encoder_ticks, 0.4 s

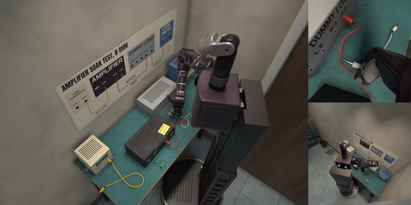R joints 43 60 -120 116 17 -57 -133, 230 -251 38, 47 33 -82, -52 -65 -56, 3, tips 13 28 90, 16 48 92, 5 38 52, -9 36 47, -18 35 43. Torso joints 872. Base. Camera 179 592 1234, 12 -61 -78, -98 -18 -2
2540,2735,687,3364,2247,1397,531,3,13,28,90,16,48,92,5,38,52,-9,36,47,-18,35,43,872,0,0,2048

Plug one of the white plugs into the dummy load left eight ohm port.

2588,2758,697,3365,2336,1416,494,0,16,45,81,19,31,80,5,38,52,-9,36,47,-18,36,42,872,0,0,2048
